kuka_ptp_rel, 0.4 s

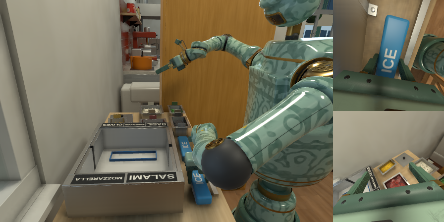R joints 136 68 -125 135 -164 86 -117, 510 -322 382, 85 -18 -50, -21 -98 1, 110. L joints 71 34 -105 120 78 -79 36, 320 77 34, 2 -18 -98, -98 -18 1, 55. Torso joints 361. Base. Camera 388 729 541, 9 -94 -34, -99 -10 2

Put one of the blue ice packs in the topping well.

L: PTP_REL {A1 11.43, A2 1.79, A3 3.30, A4 9.07, A5 14.04, A6 -6.45, A7 5.65}
L: GRIP(44.6)
